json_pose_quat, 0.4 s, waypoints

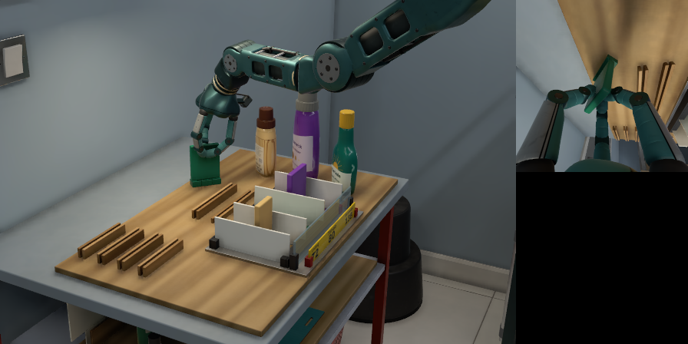R 513 -451 953, 27 7 -96, -27 96 0, 6, tips 0 -19 153, 7 4 148, -6 4 149. Base. Camera 490 1038 1519, -6 -92 -38, -100 6 0
{"arm": {"position": [0.513, -0.451, 0.953], "rotation": [0.139, -0.134, 0.981, 0.016], "gripper": 0.006, "thumb": [0.000, -0.019, 0.153], "index": [0.007, 0.004, 0.148], "middle": [-0.006, 0.004, 0.149]}, "base": [0.000, 0.000, 0.000]}

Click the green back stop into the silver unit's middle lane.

{"arm": {"position": [0.517, -0.446, 0.970], "rotation": [0.139, -0.138, 0.980, 0.017], "gripper": 0.020, "thumb": [0.000, 0.015, 0.131], "index": [-0.015, -0.012, 0.129], "middle": [0.018, -0.013, 0.127]}}
